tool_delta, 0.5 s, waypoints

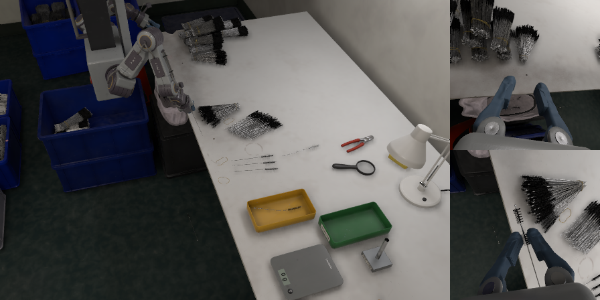R -152 1239 1476, 28 84 46, 86 -44 26, 7. L -369 1149 2066, 82 58 2, 3 -1 -100, 28. Base. Camera 2058, 1 72 70, 100 -1 0

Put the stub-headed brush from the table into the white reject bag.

R500500500500500500501 L500500500 B498512500
